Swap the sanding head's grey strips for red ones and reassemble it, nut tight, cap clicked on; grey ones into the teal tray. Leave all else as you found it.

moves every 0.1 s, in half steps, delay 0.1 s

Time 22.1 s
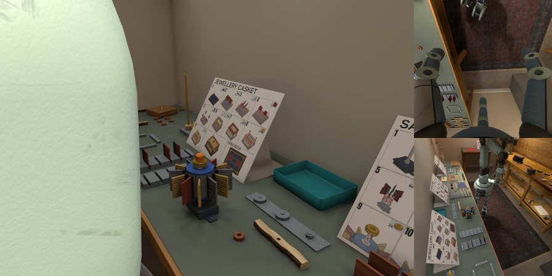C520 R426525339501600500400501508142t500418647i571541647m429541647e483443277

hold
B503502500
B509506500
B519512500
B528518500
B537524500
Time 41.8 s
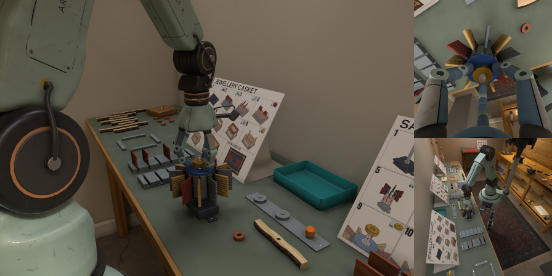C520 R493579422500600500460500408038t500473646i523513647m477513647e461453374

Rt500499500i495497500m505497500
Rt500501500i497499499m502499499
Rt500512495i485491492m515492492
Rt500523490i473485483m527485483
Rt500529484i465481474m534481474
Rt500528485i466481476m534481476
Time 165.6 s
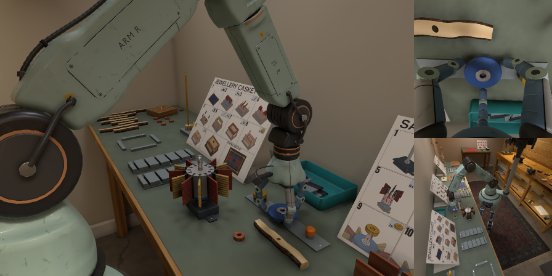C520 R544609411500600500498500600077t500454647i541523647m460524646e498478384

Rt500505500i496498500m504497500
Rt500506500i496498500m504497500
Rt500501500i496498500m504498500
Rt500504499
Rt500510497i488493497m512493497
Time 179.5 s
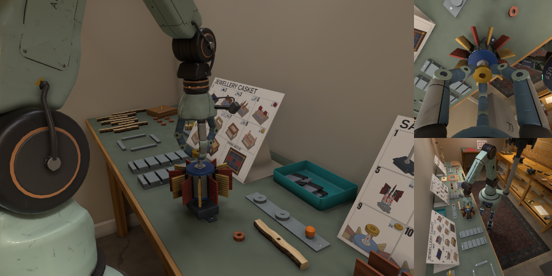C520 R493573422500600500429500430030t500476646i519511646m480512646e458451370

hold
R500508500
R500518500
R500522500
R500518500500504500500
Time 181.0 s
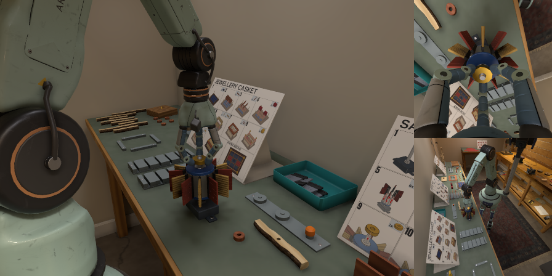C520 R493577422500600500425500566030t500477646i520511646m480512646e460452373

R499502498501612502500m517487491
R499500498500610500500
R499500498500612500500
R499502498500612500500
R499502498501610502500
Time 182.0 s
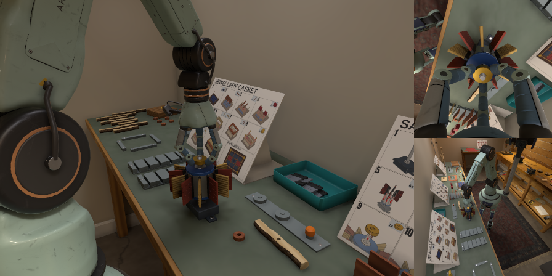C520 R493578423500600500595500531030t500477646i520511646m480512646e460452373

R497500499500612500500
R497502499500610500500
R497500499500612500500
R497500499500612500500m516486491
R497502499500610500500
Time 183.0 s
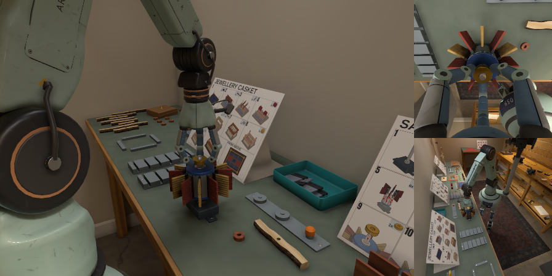C520 R493578422500600500481500402030t500476646i520511646m480512646e460452373

R500502500500534500500t500497500i503502500m498502500
Rt500496500i504503500m496502500
R500500500500502500500t500493500i507505500m494503500
Rt500495500i505503500
Rt500498500i503502500
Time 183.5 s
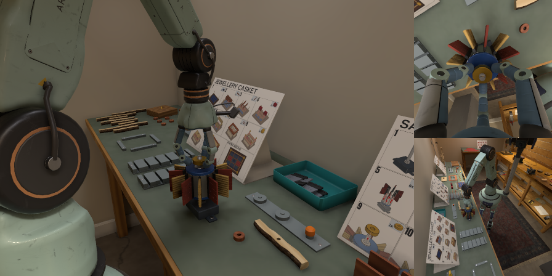C520 R493578422500600500460500409044t500469646i526515647m475515646e460452373

Rm499500500
R500500500500496500500
R501500502500476500500
R501500502500450500500
R500500500500420500500
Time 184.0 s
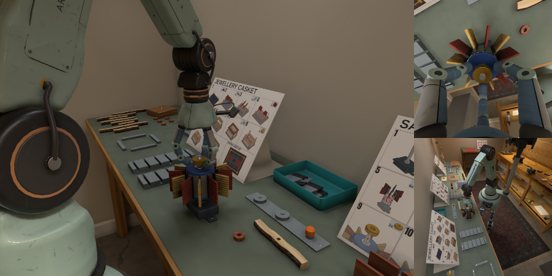C520 R493578422500600500472500404047t500469646i527516647m473516646e460452373

R500500500500398500500
R500500500500388500500
R500500500500386500500
R500500500500386500500
R500500500500388500500
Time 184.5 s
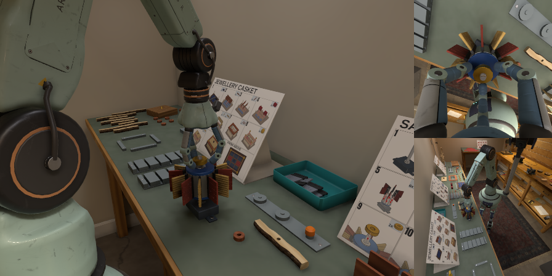C520 R493578422500600500564500424047t500469646i527516647m473516646e460452373

R500500500500386500500
R500500500500386500500
R500500500500386500500
R500500500500386500500
R500502500500386500500
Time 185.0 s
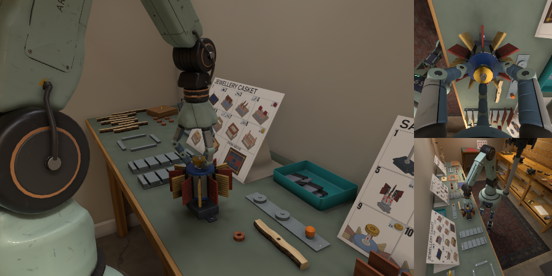C520 R493578422500600500598500520047t500469646i527516647m473516646e460452373

R500502500500384500500
R500500500500386500500
R500500500500386500500
R500500500500384500500
R500500500500386500500
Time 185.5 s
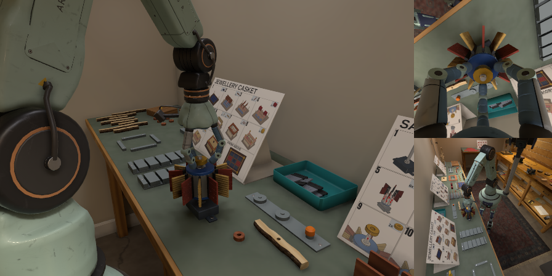C520 R493578422500600500528500596047t500469646i527516647m473516646e460452373

R500500500499386498500
R500500500499386498500
R500500500500386500500
R500500500500386500500
R500500500500386500500
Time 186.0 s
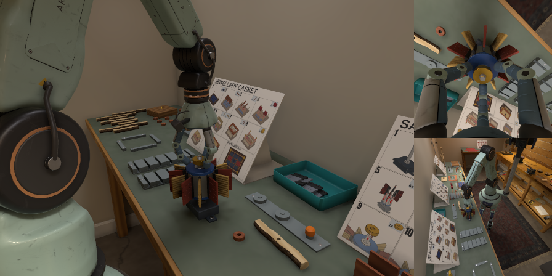C520 R493578422500600500428500570047t500469646i527516647m473516646e460452373

R500500500500386500500
R500500500500388500500
R500500500500390500500t500504500i496498500m504498500
R500500500500410500500
R500500500500436500500t500504500i496498500
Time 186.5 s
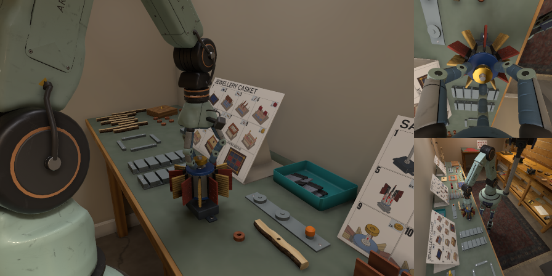C520 R493578422500600499404499473043t500471646i526515647m474515646e460452373

R500500500500466500500t500504500i496498500m504498500
Rt500504500i496498500
Rt500504500i496498500m503498500
R500500500500504500500t500499500i498499500m504498500
R500500500500524500500t500504498i494496497m505497498
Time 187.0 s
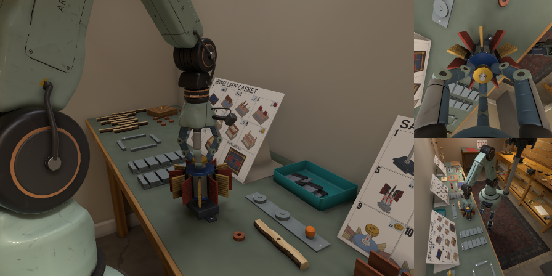C520 R493578422500600499412499453034t500475647i521513647m478513647e460452373

R500500500500550500500t500513495i484491492m515491493
R500500500500578500500t500516493i481489490m518488490
R500500500500602500500
R500500500500614500500t500516493i481489490m517487490
R500498500500614500500t500517492i479488488m520486488
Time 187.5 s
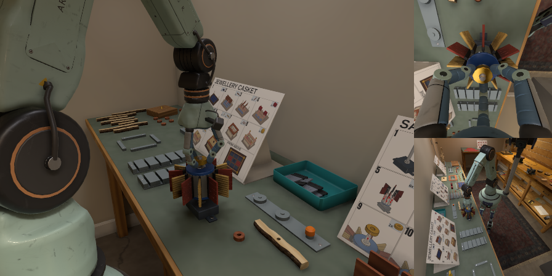C520 R493578422500600500402500518030t500477646i520511646m481513646e460452373

R502498499500612500500t500519491i477486486m522484486
R502500499500616500500t500520490i476486485m523484485
R499498498500616500500
R499498498500614500500i476485485m523483485
R499498498500614500500
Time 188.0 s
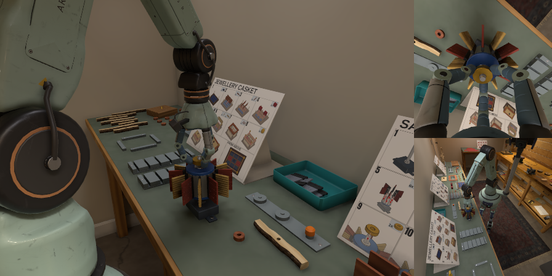C520 R493578423500600500470500595030t500477646i519512646m481513646e460452373

R499498498500614500500
R499498498501614502500
R499498498501614502500
R499498498498614501500
R499498498498614501500
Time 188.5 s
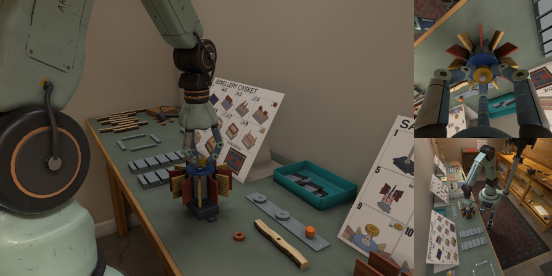C520 R493578423500600500570500572030t500477646i519512646m481513646e460453374

R499498498500614500500
R499498498500614500500
R497498499500614500500
R497498499500614500500
R497498499500614500500m522482485
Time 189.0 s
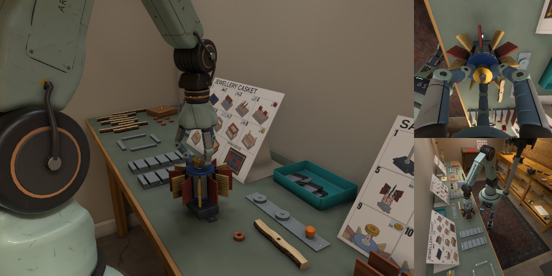C520 R493578422500600499596500473030t500477646i519512646m481512646e460453374

R497498499500614500500
R497498499500614500500
R498498501500614500500
R498498501500616500500
R498498501500610500500t500515494i482488490m517486490
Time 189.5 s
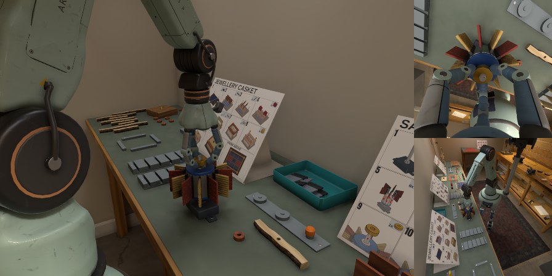C520 R493579422500600499521500402029t500477646i519512646m481512646e461453374

R500498500500590500500t500505498i494496497m506495497
R500498500500564500500t500499500i501501500m499500500
R498498501500534500500t500497500i503502500m497502500
R500500500500512500500t500496500i504503500m496502500
R500500500t500494500i506503500m494502500
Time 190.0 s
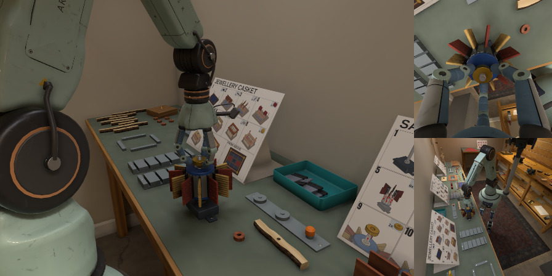C520 R493578422500600500460500408035t500474646i522513646m478514646e460452373

hold
hold
hold
R500500500500476500500
R500500500500448500500
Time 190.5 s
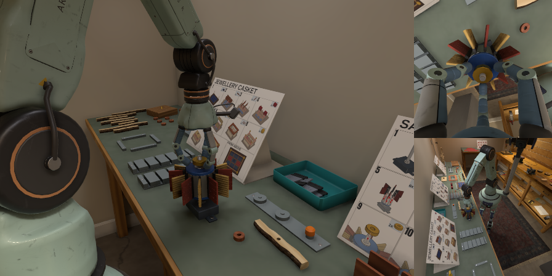C520 R493578422500600500462500407047t500469646i527516646m473516646e460452373

R500500500500420500500
R500500500500398500500
R500500500500388500500
R500500500500386500500
R500500500500386500500
